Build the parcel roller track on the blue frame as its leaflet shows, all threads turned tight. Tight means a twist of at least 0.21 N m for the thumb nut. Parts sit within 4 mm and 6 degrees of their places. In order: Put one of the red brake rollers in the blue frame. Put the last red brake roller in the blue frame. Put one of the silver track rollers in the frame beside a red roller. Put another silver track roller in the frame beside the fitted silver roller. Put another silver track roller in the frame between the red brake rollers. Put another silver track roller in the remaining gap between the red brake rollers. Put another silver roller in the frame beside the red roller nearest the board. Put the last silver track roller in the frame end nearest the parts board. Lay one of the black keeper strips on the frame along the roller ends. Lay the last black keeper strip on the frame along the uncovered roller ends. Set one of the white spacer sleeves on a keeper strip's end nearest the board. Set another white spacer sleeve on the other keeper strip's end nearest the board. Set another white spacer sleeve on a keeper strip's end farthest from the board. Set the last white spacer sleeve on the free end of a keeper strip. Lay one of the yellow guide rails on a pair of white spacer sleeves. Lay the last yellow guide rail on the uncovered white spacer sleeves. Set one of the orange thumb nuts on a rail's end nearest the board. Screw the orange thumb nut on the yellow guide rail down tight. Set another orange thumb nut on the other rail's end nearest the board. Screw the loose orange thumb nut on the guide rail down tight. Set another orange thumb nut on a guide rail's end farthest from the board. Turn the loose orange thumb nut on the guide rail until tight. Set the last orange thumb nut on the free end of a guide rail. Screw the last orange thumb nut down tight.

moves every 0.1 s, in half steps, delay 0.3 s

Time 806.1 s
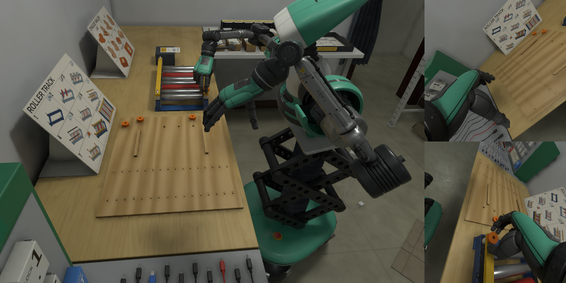C538 R502652541500600500472500404031t515524624i524570625m506570625r490540566l479539559e566617622 L516603403500600500600500493096t515512623i521394624m504394625r487393622l472396602e597608368

R500500500501436501500
R500500500501416501500
R501502499500408500500
R500500497500406500500
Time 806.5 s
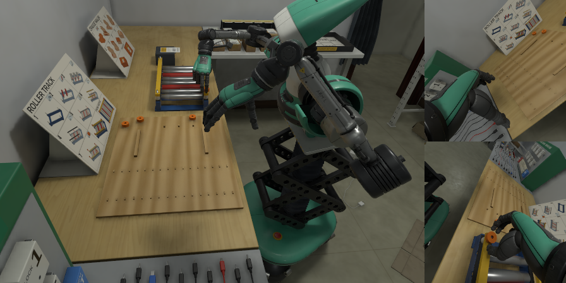C538 R501651542500600500493500400036t515522624i524572625m506572625r490540566l479539559e562619621 L516603403500600500600500493096t515512623i521394624m504394625r487393622l472396602e597608368

R501500499501406499500
R501500499501406499500e429512444
R501500499500412500500e442486454
R501500499501420501500e455462463
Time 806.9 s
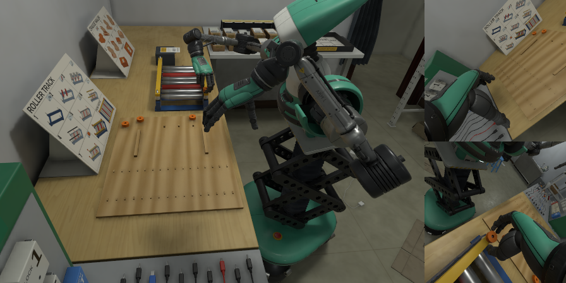C538 R501651542499600500558500418036t515521624i524572625m506572625r490540566l479539559e547626612 L516603403500600500600500493096t515512623i521394624m504394625r487393622l472396602e597608368

R500500497501424501500e464432471
R500498497501424501500e471406475
R501500499501424501500e477398470
R500500500501418501500e483402465
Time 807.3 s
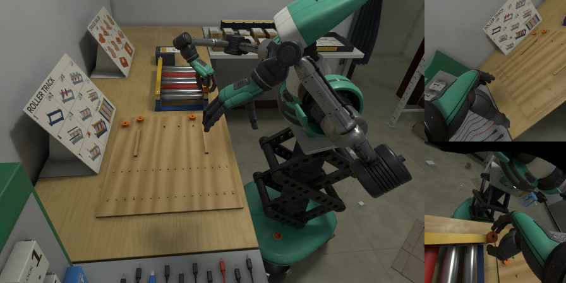C538 R501651542500600500595500469036t515521624i524572625m506572625r490540566l479539559e534624602 L516603403500600500600500493096t515512623i521394624m504394625r487393622l472396602e597608368

R501498501499410501500e488408461
R503500500500406500500e495424462
R500498500500410500500e499440469
R500500500500444500500
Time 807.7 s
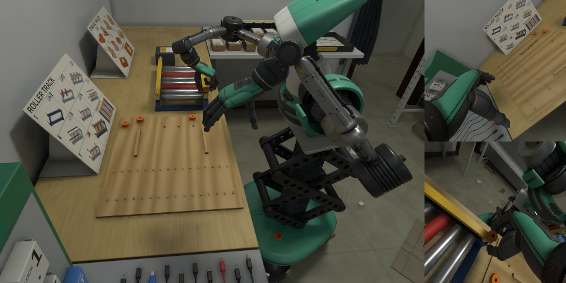C538 R501651542499600500596501528036t515521624i524572625m506572625r490540566l479539559e529603596 L516603403500600500600500493096t515512623i521394624m504394625r487393622l472396602e597608368

R503502500500480500500
hold
hold
R500500500
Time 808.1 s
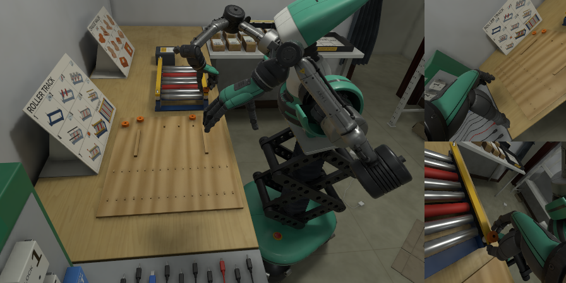C538 R501651542500600500570500571036t515521624i524572625m506572625r490540566l479539559e528591590 L516603403500600500600500493096t515512623i521394624m504394625r487393622l472396602e597608368

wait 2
Rt500502500i500498500m500497500
R500504500500502500500t500508500i500492500m500492500
R500508500500504500500t500511500i500489500m500488500
R500506500500506500500t500510500i500495500m500498500
R499504499500506500500t501506499i499497499m500497498r500500499l500500499
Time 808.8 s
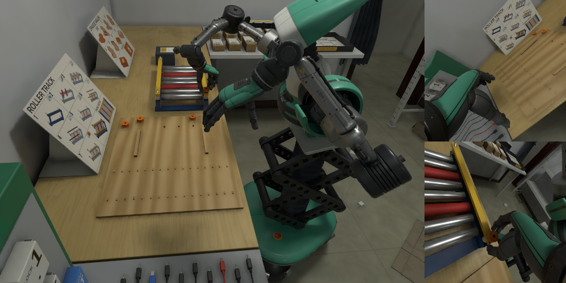C538 R501651542500600500570500572035t515522624i524572625m506572625r490540566l479539559e528591590 L516603403500600500600500493096t515512623i521394624m504394625r487393622l472396602e597608368

R499504499500504500500t503521492i498490496m499490494r500500497l500500498
R500502500500506500500t505535483i497481493m499481491l500500497
R500500500500518500500t505536481i497480492m499480490r500500497
R500500500500534500500t505537481i497478492m499477490r500500497l501501497
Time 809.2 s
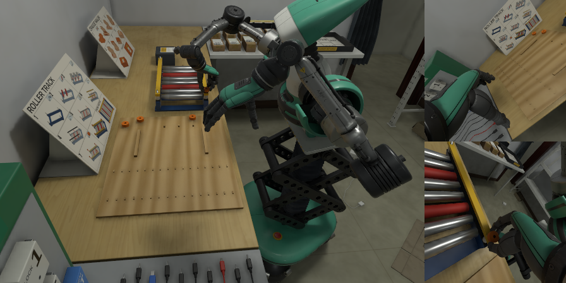C538 R501652542500600500572500569024t515529625i524567626m507567626r490540566l479539559e528592590 L517603403500600500600500493096t515512623i521394624m504394625r487393622l472396602e597608368

R500498500500552500500t504533484i497480493m499479491
R501498499500566500500t505537481i497478492m499477490r500500497l501501498
R500498500500572500500r500500497l500500498
R500498500500574500500l500500498
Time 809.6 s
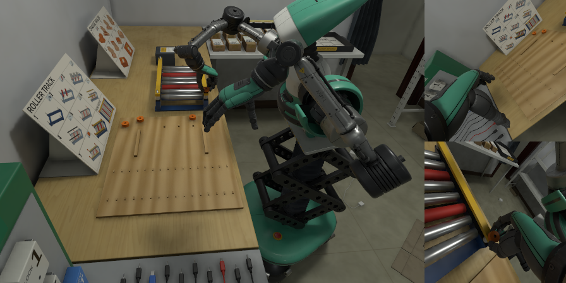C538 R501652542500600501581500559020t515531623i524566625m507567624r490540562l479539556e528593591 L516603403500600500600500493096t515512623i521394624m504394625r487393622l472396602e597608368

R500498497499574501500t508538481i496480493r500501497l500500498
R500498497499574501500
R499498499497574500500t511537482i496482494l500501499
R499498499499574499500
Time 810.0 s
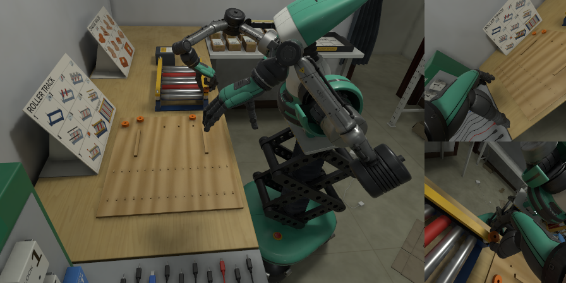C538 R501652542500600501599500511020t511531623i525564625m510567625r490540559l479540553e531596596 L516603403500600500600500493096t515512623i521394624m504394625r487393622l472396602e597608368

R497498497500574500500t513535483i496484494m494477490r499501499l500501499
R497498497500570503500t513534484m494478490
R499498499500554503500t512533485i496485494m496479491r499501499
R497498500499536501500i497484494m499481492r500501499
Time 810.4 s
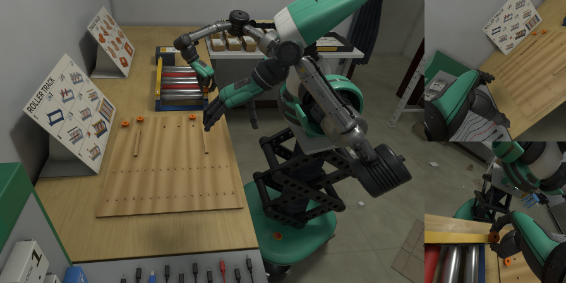C538 R501652543501600501591500458019t510531623i525563625m511567625r490541557l479541552e537599604 L516603403500600500600500493096t515512623i521394624m504394625r487393622l472396602e597608368

R497498500499528501500
R497498500499526501500t511533485
R499498499499526501500
R499498499501526501500
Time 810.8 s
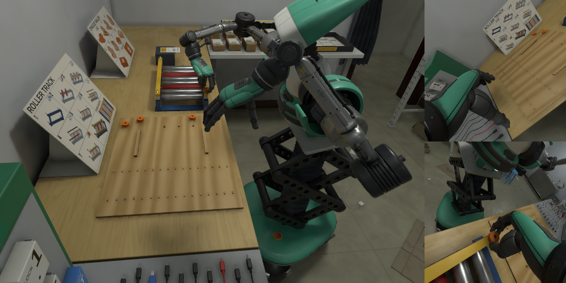C538 R501652542501600501567500426020t512531623i525564625m506566625r490542556l478542551e545602611 L516603403500600500600500493096t515512623i521394624m504394625r487393622l472396602e597608368

R500498500501526501500
R499496501499524501500
R497496500499524501500t514532486i496483494m501483493
R500500500500496500500
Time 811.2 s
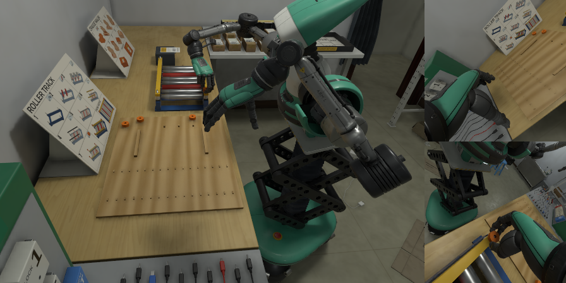C538 R502652543501600500552500415018t512531623i525564625m504565625r490543556l478542551e549604614 L516603403500600500600500493096t515512623i521394624m504394625r487393622l472396602e597608368

hold
hold
hold
hold
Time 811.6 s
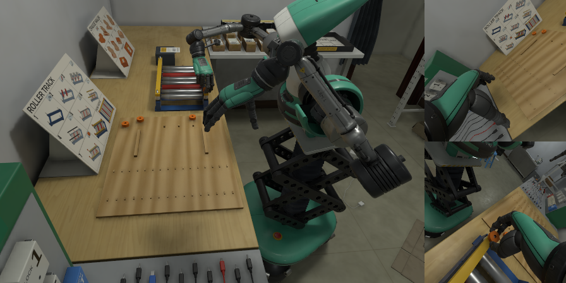C538 R502652543501600500544499410018t512532623i525564625m504565625r490543556l478542551e551605615 L516603403500600500600500493096t515512623i521394624m504394625r487393622l472396602e597608368

R500498500t508523491i497487495m501488495
Rt503507498i499496499m501496499
R501496501t500499500i500501500m500501500
R501494501t500499500i500501500
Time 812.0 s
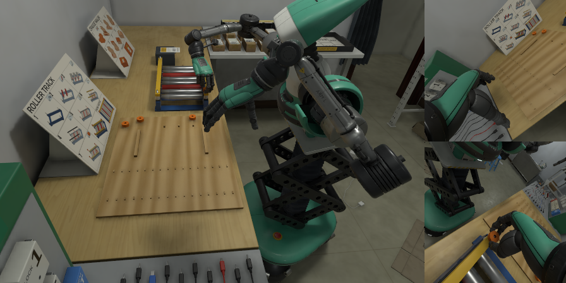C538 R502652543501600500547500412019t514531623i525565625m504565625r490543556l478542551e550605615 L516603403500600500600500493096t515512623i521394624m504394625r487393622l472396602e597608368

Rt500498500i500502500m499501500
R501494499t500498500i500502500m500501500
R501494496501500501500t501493500i499506500m500506499r500499502l500499501
R503496494500498503500t501493500i498506500m502507499r500499504l500499503
R501498496500494503500t501495501i498504500m502505500r500498507l500499503
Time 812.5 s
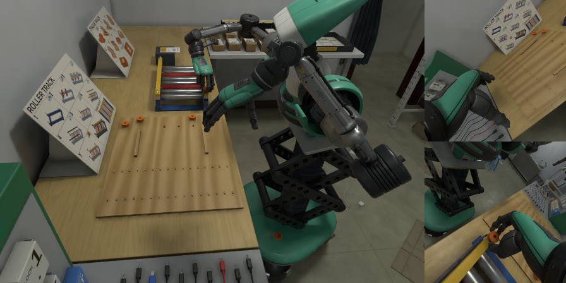C538 R502652543501600500546500411023t513529624i526567625m504567626r490543556l478542551e551605615 L516603403500600500600500493096t515512623i521394624m504394625r487393622l472396602e597608368

R501500499500490500500t501498501i499501500m502501500l501499505
R500500500500492500500m501499500
Rr500500502l500500503
Rr500500502l500500502
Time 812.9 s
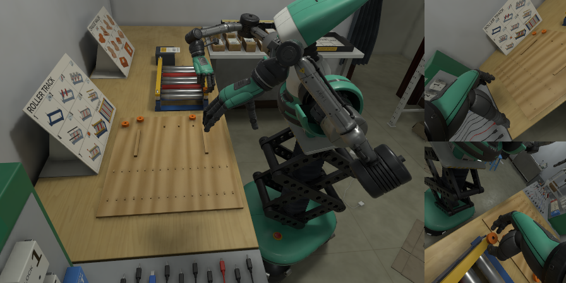C538 R502651542499600500548501412036t514522624i524573626m505574625r490541559l478540553e550604615 L516603403500600500600500493096t515512623i521394624m504394625r487393622l472396602e597608368

Rr500500502l500500502
Rr500500502
hold
Rr500500501l500499501
hold
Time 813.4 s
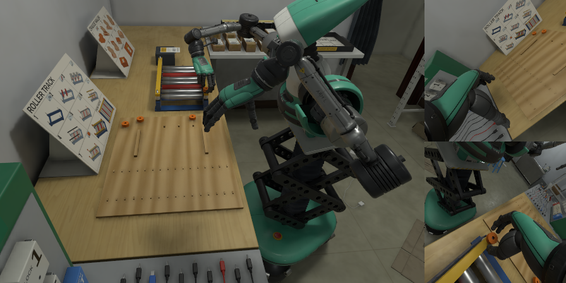C538 R502651542499600500551501414036t515522625i524573625m506573625r490540565l478540559e549604614 L516603403500600500600500493096t515512623i521394624m504394625r487393622l472396602e597608368

Rt500503500i500497500m500497500
R501504501500502500500t500509500i500491500m500492500
R501508501500504500500t500512500i500488500m500488500
R501506501500504500500t501505499i499497499m500498499l501500500
R500502500500504500500t502518494i498493497m500494497r500500498l501501498
R500502500500504500500t504533485i497487494m500487493r500500497
R501500499500506500500t506541480i497481493m499482492l501500497
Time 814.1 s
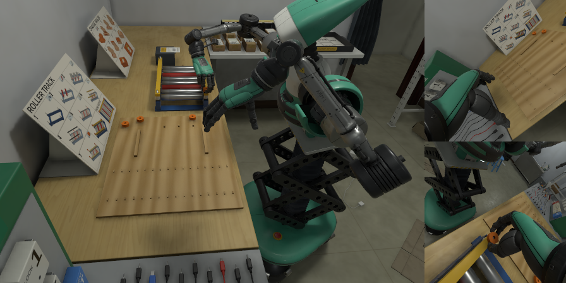C538 R502652542499600500549501413023t514527625i524565626m506565626r490540566l478539560e550605614 L516603403500600500600500493096t515512623i521394624m504394625r487393622l472396602e597608368

R501500499500512500500i498481493m499482492r500500497l500500497
R501498499500520500500t506540480i497479492m499481491r500500497
R501498499499530499500l500500498
R501498499499538499500r500500497l501501498
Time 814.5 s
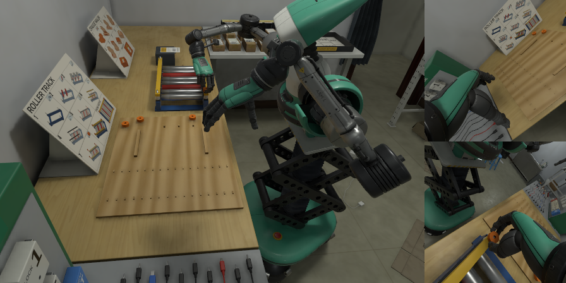C538 R502652542499600501546501411020t514530624i523565625m505565624r490540563l479539557e551605615 L516603403500600500600500493096t515512623i521394624m504394625r487393622l472396602e597608368

R500498497500542500500
R497498497499544501500t512539480r500501497l500501498
R497498497499544501500
R499496499500544500500
